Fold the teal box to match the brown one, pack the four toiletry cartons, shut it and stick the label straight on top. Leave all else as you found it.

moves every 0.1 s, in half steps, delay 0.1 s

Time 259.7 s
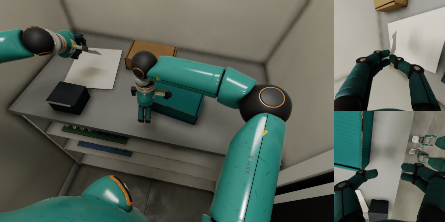C556 R490637341500600502496502400045t500468629i512531630m488531631e555568302 L422613403507562578481578440000t500507645i512494646m488495647e359573312

hold
R539494519503476503500t500509500i500493500m500493500 L540502487
R579488538508454503500t500514500i500488500m500488500 L580502474
R596488545508446505500i500488500m500488500 L597500469
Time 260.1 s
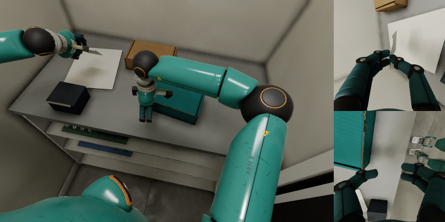C556 R493636343499600503503503400043t500470629i512530630m488530631e557569301 L425614402507562578481578440000t500507645i512494646m488495647e360573313

R597488547508444505500t500509500i500489500m500489500 L596502470500502500500
R592488546510446503500i500495500m500495500 L591502470
R589488543510446503500t500497500i500499500m500499500 L587502471
R591486542510444505500t500498498i500496498m500496498 L591504470498500501500
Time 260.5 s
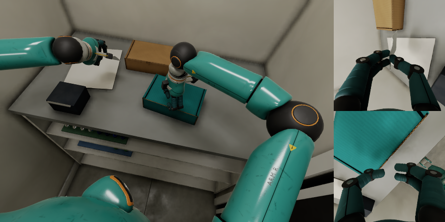C556 R514634353492599508543511410017t500483630i512517631m488517631e570572294 L446614395508562578481578440000t500507645i512494646m488495647e373574321

R596488545508444505500t500499500i500498500m500498500 L594504471499502503500
R594488545508446503500t500503499i500497499m500497499 L594502471
R590488545510444503500t500509496i500493497m500493497 L592502471
R585488543510446503500t500502500i500499500m500499500 L589502470
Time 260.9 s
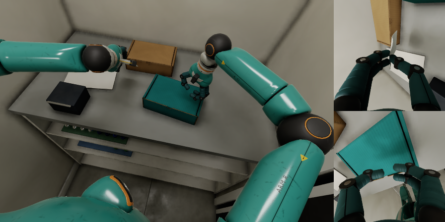C556 R534631363483598509575518436016t500482629i512515630m488515630e576576290 L467615389508563578479577440000t500507645i512494646m488495647e390574326

R576492537508452503500t500505498i500496499m500496499 L591504470500502500500
R550494524505470502500t500497502i500504502m500504502 L592502471
R524496512503486501500t500498502i500503502 L591502470
L591502470
